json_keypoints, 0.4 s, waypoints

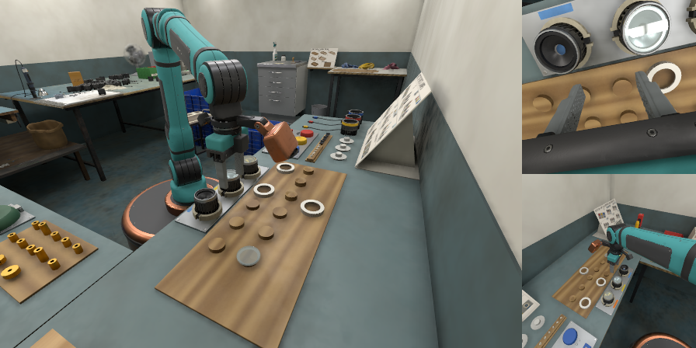R 434 -475 88, 0 1 -100, 32 95 0, 64. Camera 586 -986 391, -13 86 -49, 99 14 -2
{"arm": {"points": [433.5, -475.6, 207.9, 420.1, -514.5, 87.7, 447.1, -435.4, 88.1]}}

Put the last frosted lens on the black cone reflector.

{"arm": {"points": [502.5, -646.1, 173.7, 488.9, -685.3, 53.6, 515.9, -606.3, 53.8]}}
